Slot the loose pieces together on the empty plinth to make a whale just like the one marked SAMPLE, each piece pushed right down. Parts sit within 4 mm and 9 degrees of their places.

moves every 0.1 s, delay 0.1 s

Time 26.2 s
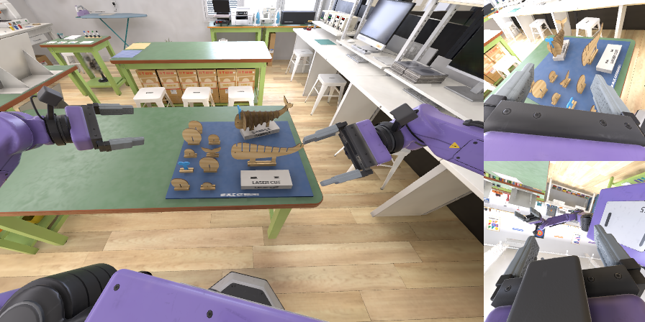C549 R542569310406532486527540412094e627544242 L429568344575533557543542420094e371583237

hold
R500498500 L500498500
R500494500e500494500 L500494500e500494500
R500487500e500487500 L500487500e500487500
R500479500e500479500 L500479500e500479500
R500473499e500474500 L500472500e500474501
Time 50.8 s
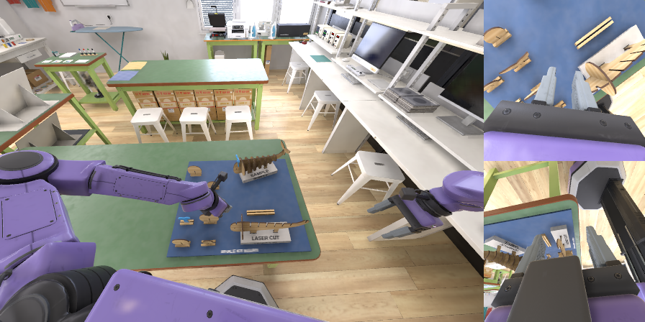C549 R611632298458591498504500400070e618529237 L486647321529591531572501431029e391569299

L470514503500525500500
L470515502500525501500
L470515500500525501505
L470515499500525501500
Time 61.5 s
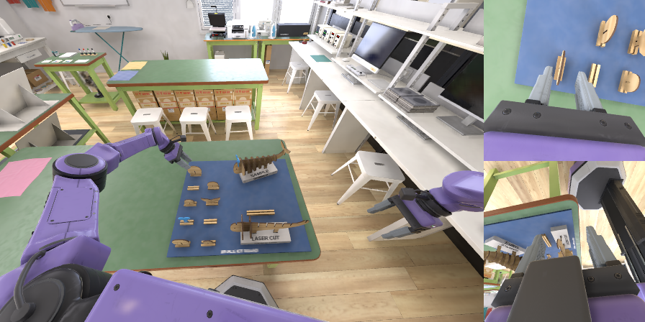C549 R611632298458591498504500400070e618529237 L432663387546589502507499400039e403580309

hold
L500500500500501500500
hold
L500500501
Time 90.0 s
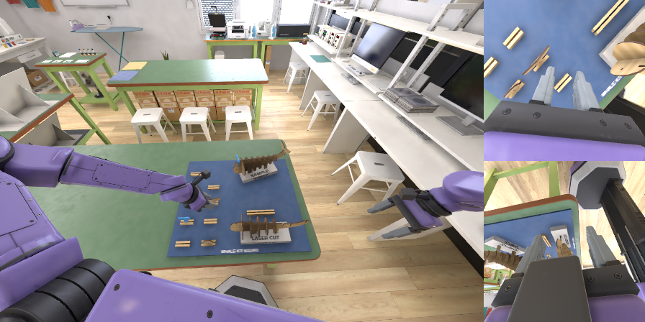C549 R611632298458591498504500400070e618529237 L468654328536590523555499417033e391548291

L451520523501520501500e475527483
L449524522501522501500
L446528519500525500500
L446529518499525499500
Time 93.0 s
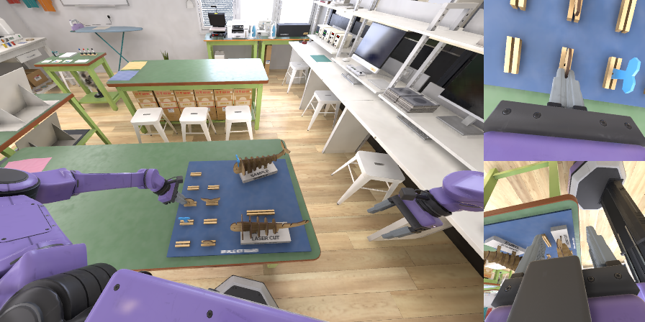C549 R611632298458591498504500400070e618529237 L433679342542591502505500400003e382570288

L544449486500477500500e499462487
L551452484500475500500e511454499
L553460483500476500500e524447511
L552466482500477499500e538442519
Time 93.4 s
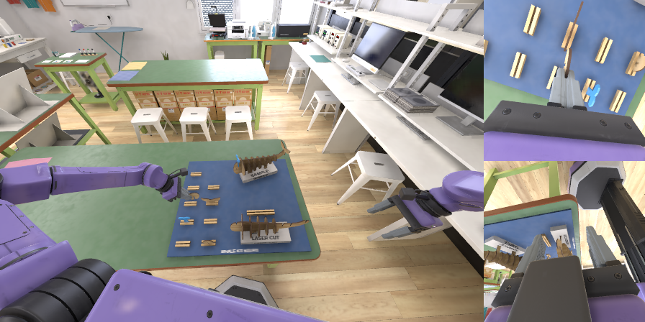C549 R611632299458591498504500400070e618529237 L445662339540591512526501403003e382558284

L551473481499478499500e542449522
L550479480499479499500e533470519
L551482480499480499500
L554485480500478499500
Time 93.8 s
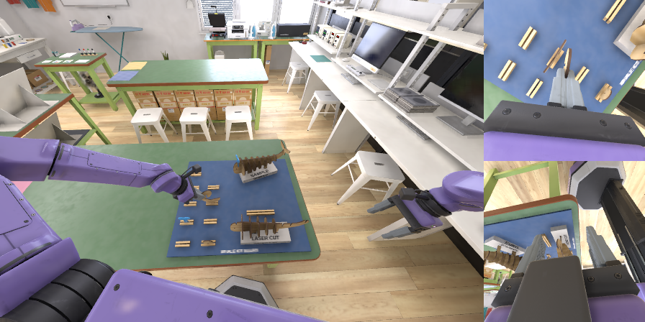C549 R611633298458591498504500400070e618529237 L461653333535591521549501413003e393542290

L559485480500476499500
L563486480501474499500
L566487479501474498500
L568490477501474498500
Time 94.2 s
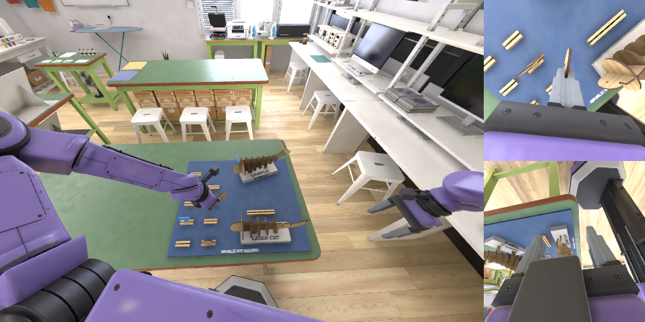C549 R611632298458591498504500400070e618529237 L480648327529591529569501428003e402544299

L568493476501474498500
L568496475500474499500
L568499474500474499500e593507522
L568501473500474499500
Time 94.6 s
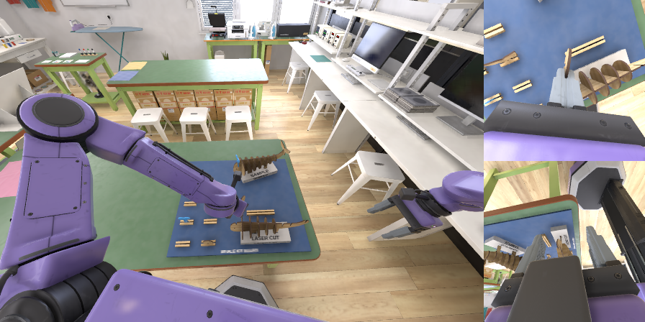C549 R611632298458591498504500400070e618529237 L502645319519591537588501452003e425545312

L568503472500474499500
L567506472500474499500
L566508473500475499500
L557510476500478499500
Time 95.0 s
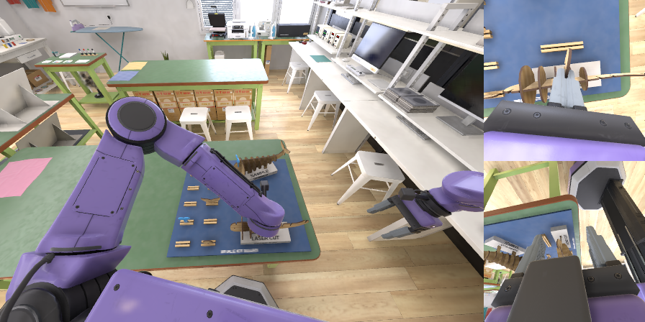C549 R611633298458591498504500400070e618529237 L524646311508591541598501480003e455550315

L546511480500482499500
L529508487500488499500
L515505493
hold
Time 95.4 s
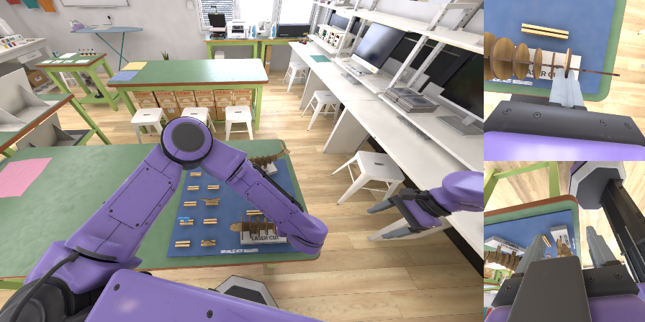C549 R611633298458591498504500400070e618529237 L539649305499591542600500501003e475557310

L501500500500500500500
hold
L500500500
L500503500
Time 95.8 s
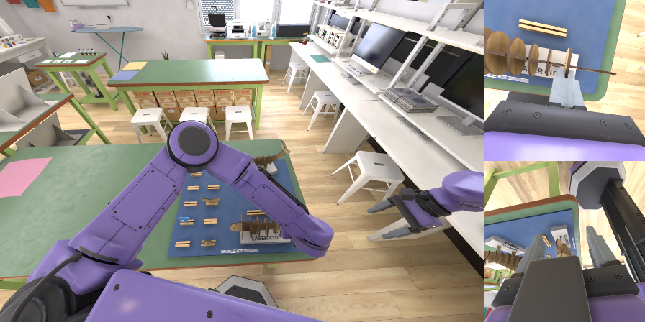C549 R611633298458591498504500400070e618529237 L542650304498591542600500504003e477558310

L499508500
L499513500
L500518500
L500520500
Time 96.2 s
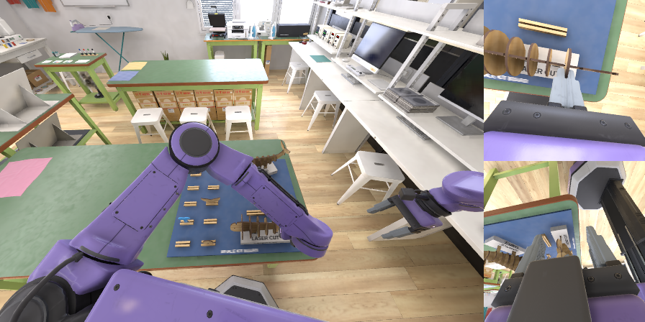C549 R611633298458591498504500400070e618529237 L542652304498591542600500504003e477559310

L500521500
L500521500
L500521500e508511497
L499521499
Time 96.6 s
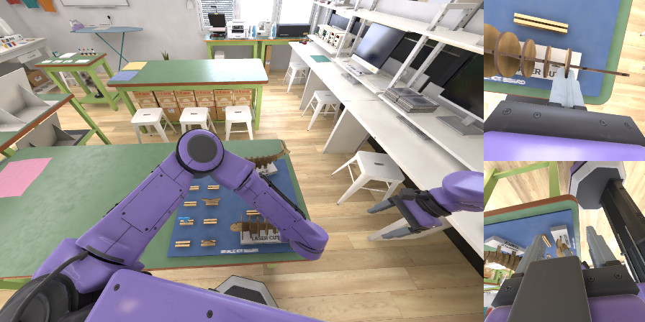C549 R611633298458591498504500400070e618529237 L542659304498591542600500504003e479563310

L500519499
L500516499
hold
hold
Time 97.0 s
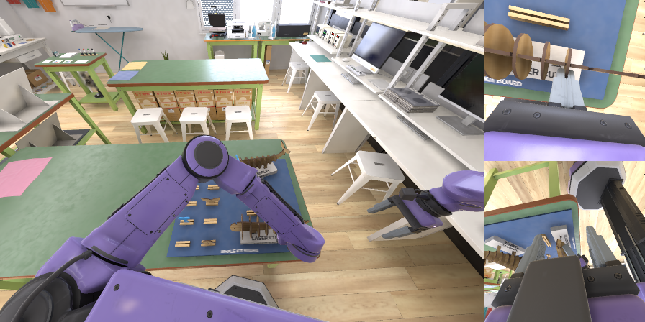C549 R611632298458591498504500400070e618529237 L542664304498591542600500504003e481567309

hold
L500502500500500500513
hold
hold
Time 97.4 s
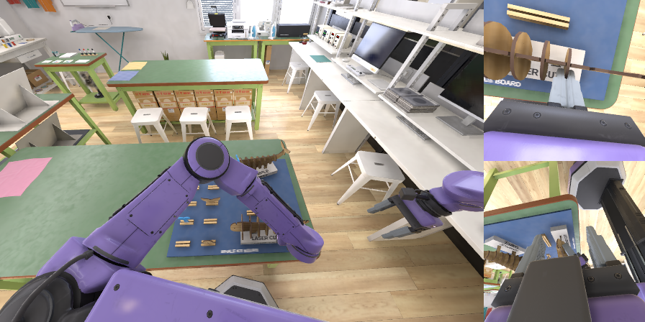C549 R611632299458591498504500400070e618529237 L542666304498591542600500504004e481567309

hold
L499497499
L499486497
L499471495
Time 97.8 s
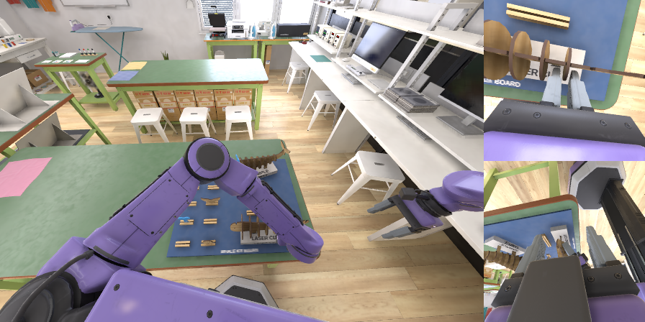C549 R611632298458591498504500400070e618529237 L542666304498591542600500504016e481567309

L494458494500503500500
L487452496499508501504
L476456505499514501500
L466463516499519501505
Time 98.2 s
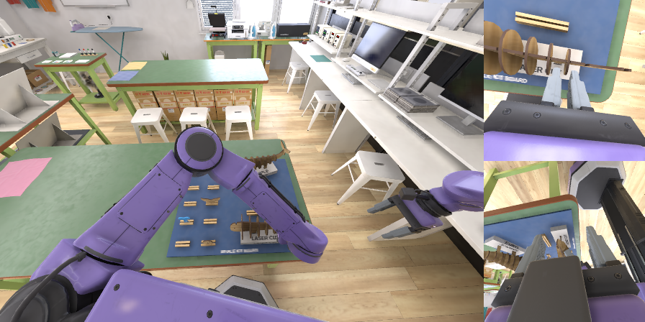C549 R611632298458591498504500400070e618529237 L540655302500591542600500501018e477560310

L459473525500523500500
L456480531500524500503
L455487533500525501500
L454492533499525501503e428485502
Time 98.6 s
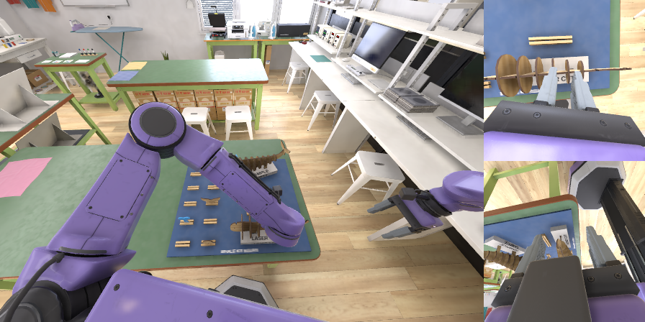C549 R611632298458591498504500400070e618529237 L531645307508591541598500481026e458550314

L453498531499525501500
L451502528499524500503
L449507523500524500500
L447512518500525500503
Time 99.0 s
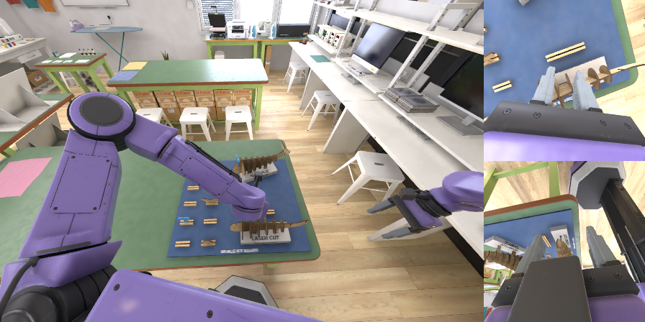C549 R611633298458591498504500400070e618529237 L513643319520591536587501451032e434546314

L447517510500525501500
L447521502499525501500
L449524493499524501500
L451527486499524500505
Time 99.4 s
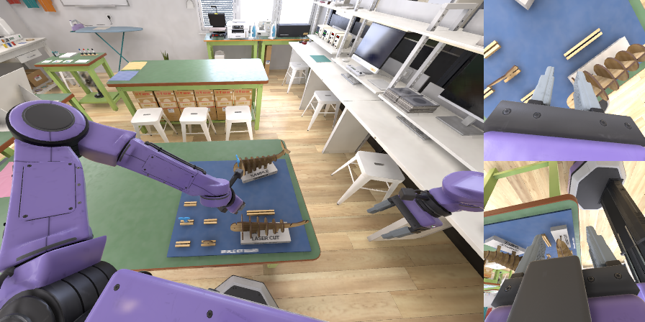C549 R611633298458591498504500400070e618529237 L496648324529591529570501428035e413548308

L453529478499525500500
L456530473500525500500
L459530468500525501500
L461530464500524501500
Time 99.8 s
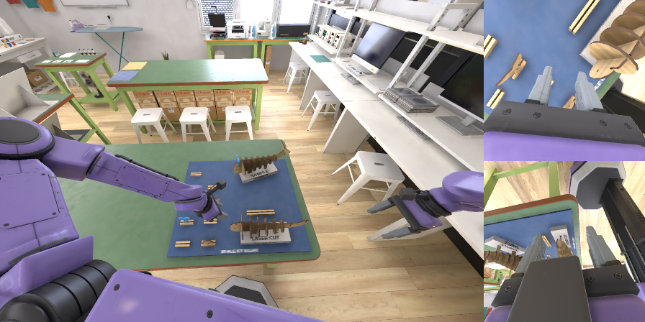C549 R611633298458591498504500400070e618529237 L480657318535592519547500412040e399551301

L463530461499524501500
L465529460499524501500
L470526463499522501500
L476521469499518501500
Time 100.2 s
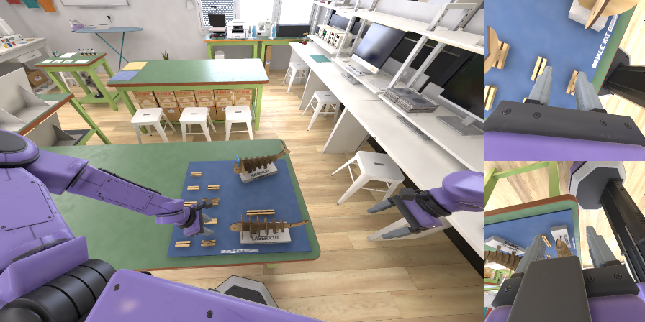C549 R611633298458591498504500400070e618529237 L469666307539592510524501403040e393552296

L485513480
L492507490499506500500
L497502496
hold
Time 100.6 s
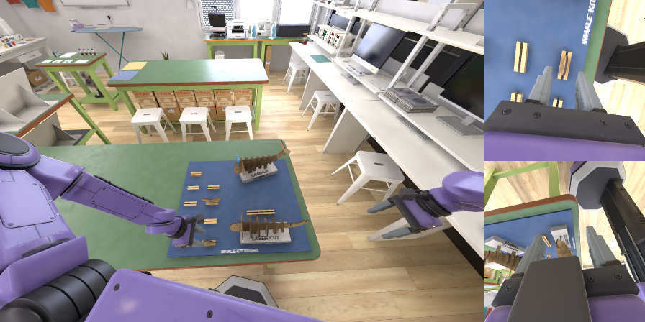C549 R611633298458591498504500400070e618529237 L462672298539592502505500400040e392553296

hold
L500500500
L500505500500500500488
L500516501
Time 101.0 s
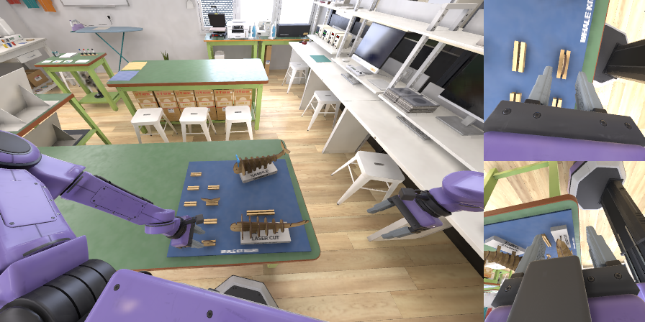C549 R611633298458591498504500400070e618529237 L462673297539592501504500400040e393552296

L500525500501500500483
L500529500
L499525500
L499515500500499500500
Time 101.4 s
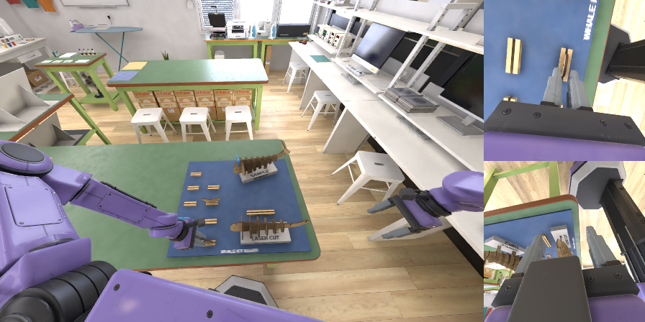C549 R611633298458591498504500400070e618529237 L462680297539592501503500400014e391560297

hold
hold
L500501500500500500486
hold
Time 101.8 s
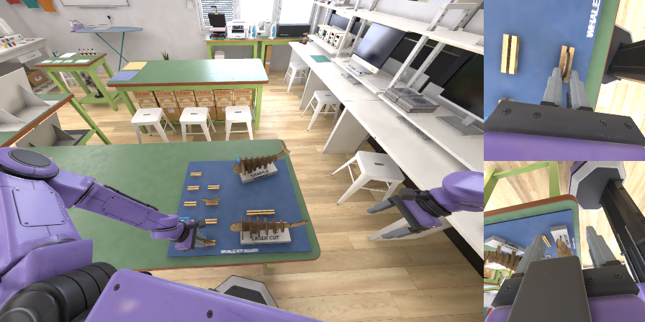C549 R611633298458591498504500400070e618529237 L462683298539592502504500400014e390565297

hold
hold
hold
hold
